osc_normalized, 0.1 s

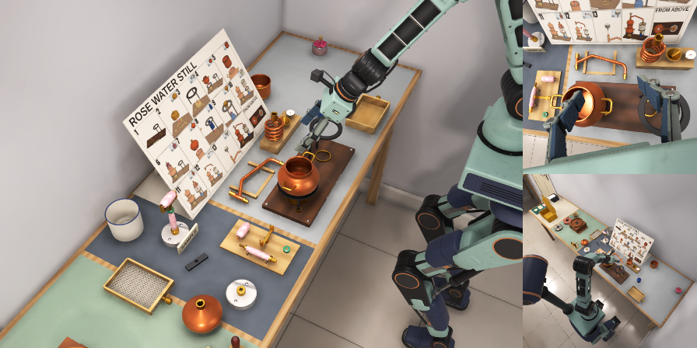R 518 202 188, 51 16 -85, 30 -95 0, 101. Base. Camera 108 1176 1167, 33 -59 -74, -88 -48 -1

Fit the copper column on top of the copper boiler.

[0.063, -0.146, 0.012, 0.006, -0.023, -0.033, -0.46, 0.000, 0.000, 0.000]
